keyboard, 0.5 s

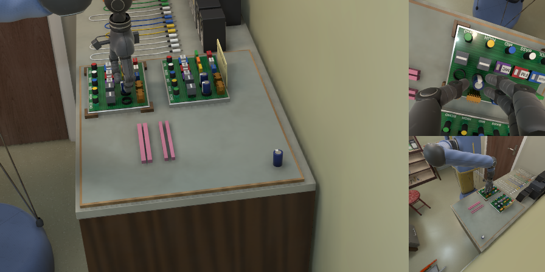R -261 1041 1705, -3 100 3, -35 -4 94, 32, tips 0 -28 176, 15 27 178, -15 26 178. Base. Camera 1112, -2 59 81, 100 3 0

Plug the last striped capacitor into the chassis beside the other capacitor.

> d30 r22 s24 e6
